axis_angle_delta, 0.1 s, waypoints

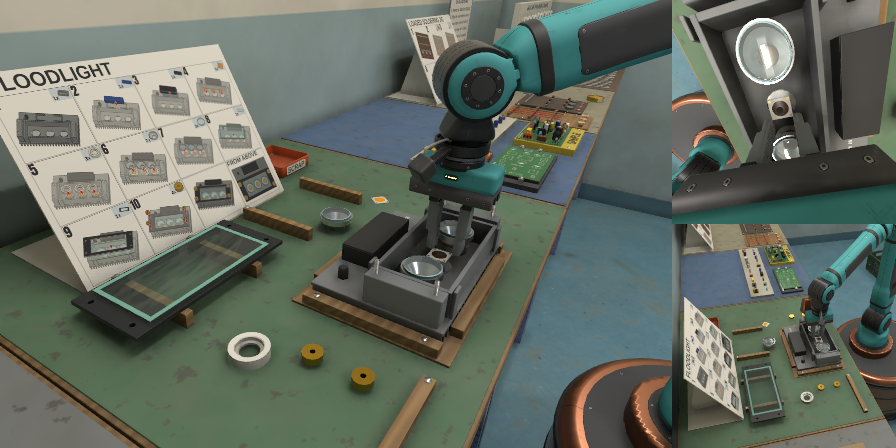R 413 408 60, 0 0 -100, 95 31 0, 27. Camera 86 911 388, 66 -59 -47, -65 -76 4

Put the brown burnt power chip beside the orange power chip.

position: 0.0 0.0 3.0; rotation: 0.77 -0.11 0.63 0.5; gripper: 2.5
